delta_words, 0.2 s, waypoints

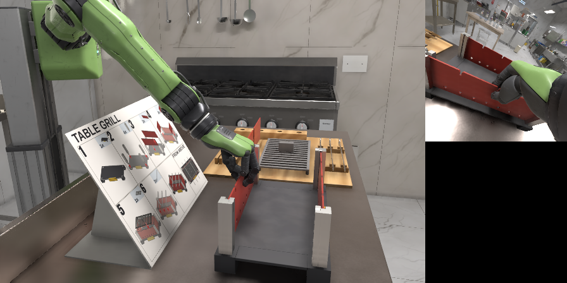R 61 333 777, 17 98 7, 93 -14 -34, 0, tips 15 40 124, 25 52 125, 7 53 125, -10 41 57. Base. Camera 1318, -1 30 95, 100 2 0

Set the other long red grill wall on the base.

R right 0t502524489i496490496m498488494r500500500
